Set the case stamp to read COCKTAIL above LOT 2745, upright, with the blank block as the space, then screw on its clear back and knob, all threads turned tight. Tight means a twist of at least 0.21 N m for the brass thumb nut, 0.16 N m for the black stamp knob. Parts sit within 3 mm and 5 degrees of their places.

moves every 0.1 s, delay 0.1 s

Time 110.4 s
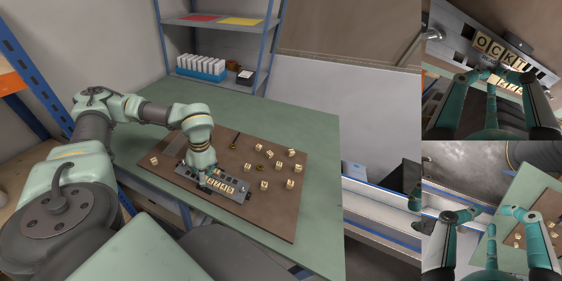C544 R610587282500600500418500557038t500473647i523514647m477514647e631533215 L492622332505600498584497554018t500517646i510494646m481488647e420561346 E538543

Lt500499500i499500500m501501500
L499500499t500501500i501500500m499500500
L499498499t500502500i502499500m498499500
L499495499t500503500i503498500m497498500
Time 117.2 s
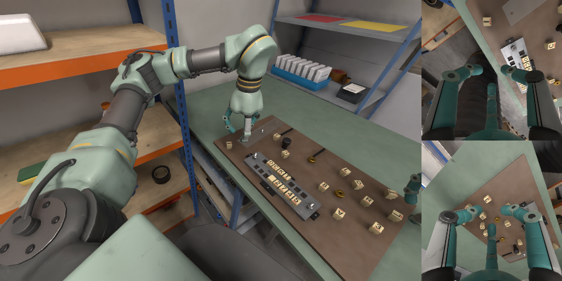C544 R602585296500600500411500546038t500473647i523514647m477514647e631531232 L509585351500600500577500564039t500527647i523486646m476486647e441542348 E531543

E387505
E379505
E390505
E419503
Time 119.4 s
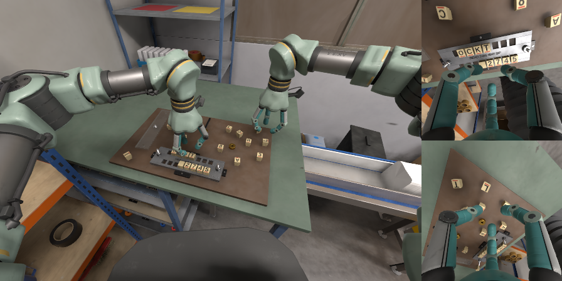C545 R548598367500600500503500400038t500473647i523514647m477514647e595533312 L490600341499600500597501475039t500527647i523486646m476486647e421542316 E497545

R505518533501437500500 L573521505500564499500
R505517533501437500500 L570520505501561499500
R504517533500438500500 L564518505501556499500
R503516531501441500500 L552514503501546499500e556509499
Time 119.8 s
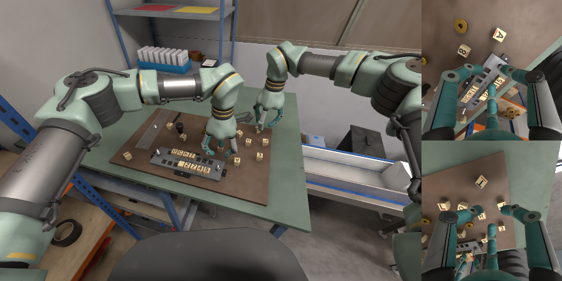C545 R550605379500600499570500429038t500473647i523514647m477514647e586536317 L514608343499600500557500418039t500527647i523486646m476486647e446543318 E497545

R503515528501445500500 L538511502501535499500
R502512523501455500500 L522510500500521499500
R501509517501466500500 L509509499
R500509509501480500500 L501506499
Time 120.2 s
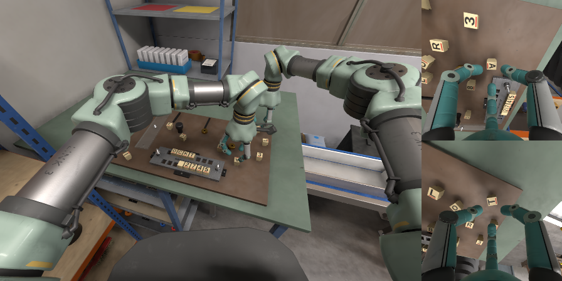C545 R551609387500600500596500472038t500473647i523514647m477514647e577540321 L522611343500600500535500406039t500527647i523486646m476486647e457545317 E497545

R500509503 L499503499
hold
R499502498
hold
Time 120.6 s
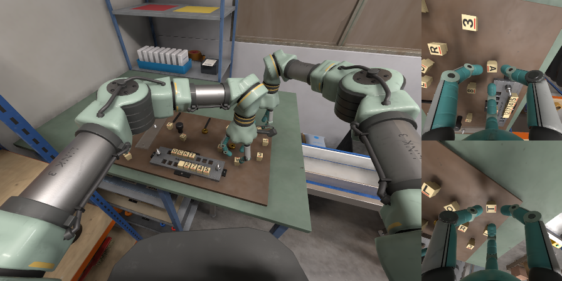C545 R551612388500600500597501477038t500473647i523514647m477514647e576542321 L522612344500600500535500406039t500527647i523486646m476486647e457546318 E497545

hold
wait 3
R499498497 L498498498
R498498496 L497498498
hold
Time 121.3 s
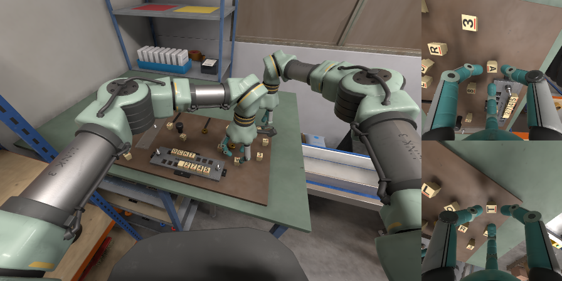C545 R551612388500600500597500477038t500473647i523514647m477514647e576542321 L522612343500600500535500406039t500527647i523486646m476486647e456546318 E497545

hold
R499498498
hold
hold
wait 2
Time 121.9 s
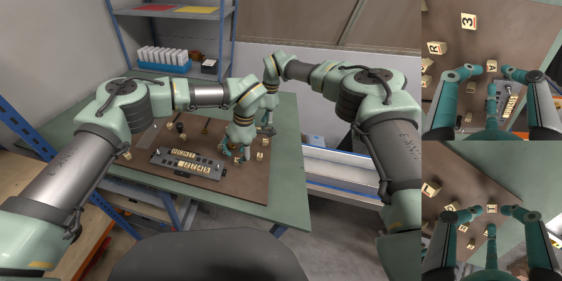C545 R551612388500600500597500476038t500473647i523514647m477514647e576542321 L522612343500600500535500406039t500527647i523486646m476486647e456546318 E497545

hold
R499502497 L500502499
R500506497 L500506499
R500512497 L500512498
R500515498t500505500i496498500m504498500 L499515498t500495500i497502500m504502500
R499516498i496497500m504497500 L499516498t500494500i496502500m505503500
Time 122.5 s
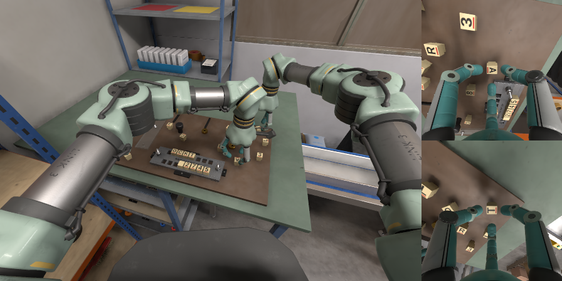C545 R551616387500600500597500476034t500475647i522513647m478513647e577545322 L522616343500600500535500406035t500525647i522487646m478487647e457548318 E497545

R499514498t500506500i496497500m504497500 L499513499t500494500i496502500
R499509498t500506500i496497500m504497500 L499508499t500494500i496502500m505503500
Rt500505500i495498500m505498500 Lt500494500i496503500m505503500
Rt500501500i498499500m505498500 Lt500494500i496503500m505503500
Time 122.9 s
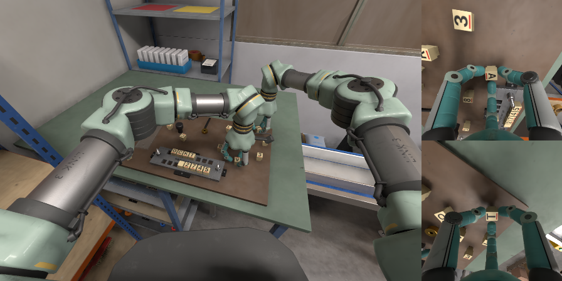C545 R551620387500600500597500477024t500480647i518511647m483510647e576547322 L522619343500600500535500406025t500519647i519489647m483490647e457551318 E497545

Ri500500499m505497500 Lt500500499i501500500m505503500
Rm505497500 Lm505503499
Rm505497500 Lm505503499
Ri500499500m505497500 Lm505503500
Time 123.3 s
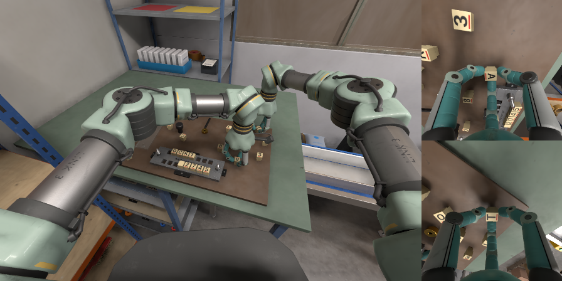C545 R551620387500600500597501476021t500480647i518511646m488507647e576547322 L522620344500600500535500406022t500519647i520488647m488493647e457551318 E497545

Rt500504499i497497499m503498498 Lt500496499i495503498m503502498
R499498497t500505498i495497498 Li494504498m503501498
Rt500506498i494497498m502499498 Lt500496499m502501498
Rt500505498
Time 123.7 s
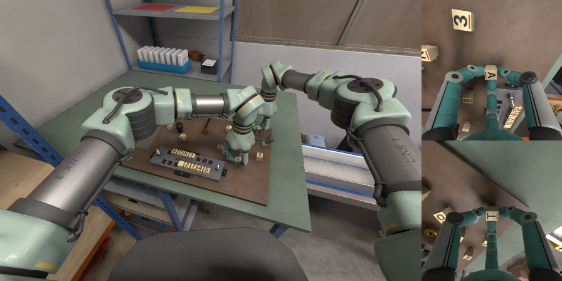C545 R551620387500600500597500477018t500481647i517511646m490506646e577547322 L522620343500600500535500406018t500518646i519489647m490494646e457551318 E497545

hold
R499498498i496496499
hold
hold
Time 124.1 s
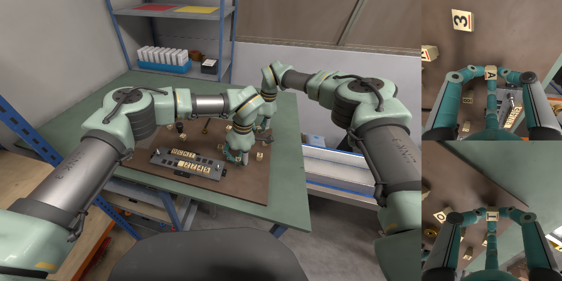C545 R551620387500600500597501476018t500482647i517511647m490506646e577547322 L522620343500600500535500406018t500518646i519489647m490495646e457551318 E497545

L499492498
L498484498500499500500
Ri496495498 L495472499501492500500
L491464499501481500500
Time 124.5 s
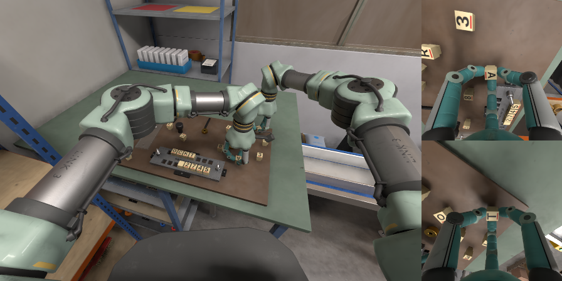C545 R551620387500600500597501476018t500482647i517511647m490506646e577547322 L522615343500600500538500407018t500518646i518489647m490495646e456548318 E497545

L486465500501466500500
L481472500500454501500e486493501
L477483500500444501500e481501501
L474492501501437501500e480507502
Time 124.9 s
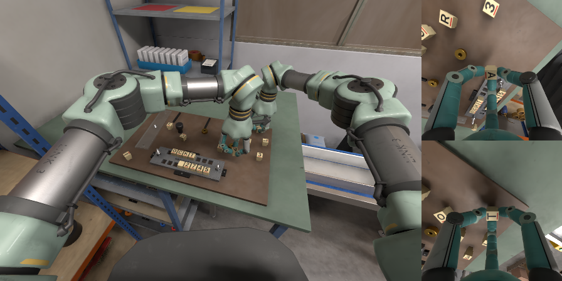C545 R551620387500600500597501477018t500482647i518511647m490506646e577547322 L515605344499600501582501443018t500518646i518489647m490495646e451543318 E497545

L473498501502434501500e480510502
L473498501502433501500e478511501
L473499500502433500500e478514501
L474499500503433500500
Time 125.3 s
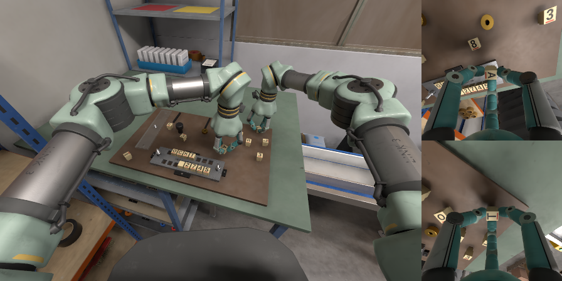C545 R551620387500600500597500477018t500482647i518511647m490506646e577547322 L507605345498600501600502509018t500518646i518489647m490495646e443547319 E497545

L474499501503433500500
L473499501503433500500
L473499501503433500500
Re494504502 L473498500503433500500e482517498
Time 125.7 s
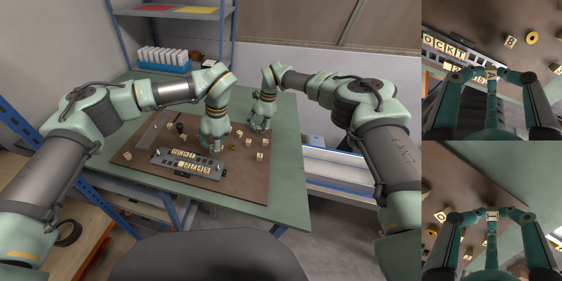C545 R551620387500600500597501477018t500482647i518511647m490506646e577547322 L497605346496600502555500584018t500518646i518489647m490495646e435551318 E497545

Rt500504499i495496497m501499500 L475498500504436500500
L477500500504441500500
L481507501503452500500e486512497
L486514500502464500500e491511498
